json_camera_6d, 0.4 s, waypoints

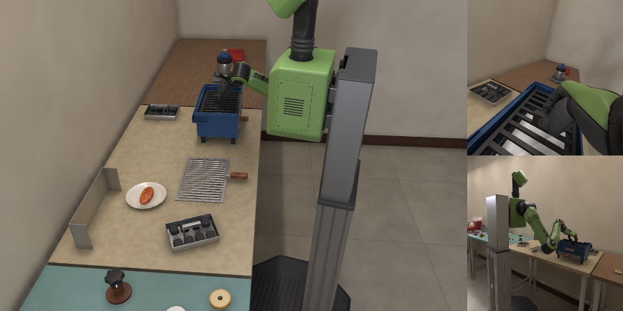R -58 -252 1723, -35 69 63, -2 -68 73, 5, tips 16 38 123, 20 59 125, 3 57 125, -13 56 123. Base. Camera 945, -1 -82 -57
{"arm": {"position": [-0.058, -0.252, 1.723], "rotation": [-0.935, -0.249, -0.254, -0.018, -0.680, 0.733], "gripper": 0.005, "thumb": [0.016, 0.038, 0.123], "index": [0.020, 0.059, 0.125], "middle": [0.003, 0.057, 0.125], "ring": [-0.013, 0.056, 0.123]}, "base": [0.000, 0.000, 0.000]}

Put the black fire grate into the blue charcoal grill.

{"arm": {"position": [-0.058, -0.221, 1.742], "rotation": [-0.935, -0.249, -0.253, -0.017, -0.682, 0.731], "gripper": 0.000, "thumb": [0.019, 0.073, 0.103], "index": [0.020, 0.036, 0.114], "middle": [0.004, 0.047, 0.119], "ring": [-0.012, 0.053, 0.122]}, "base": [0.000, 0.000, 0.000]}
